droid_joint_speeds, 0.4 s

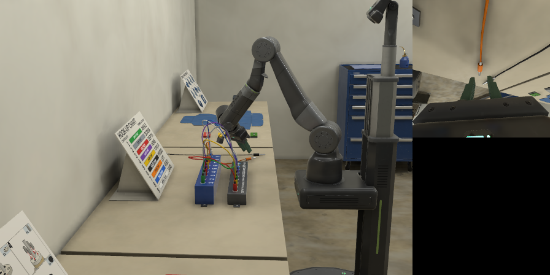R joints 17 42 101 -34 62 -35, 384 -268 858, -43 -38 -82, 66 -75 -1, 28. Torso joints 406. Base. Camera 380 1944 1487, 8 -96 -25, -100 -8 -2

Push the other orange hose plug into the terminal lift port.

[0.04, 0.13, -0.08, 0.10, 0.01, 0.15, 0.75, 0.000, 0.000, 0.000, 0.000]
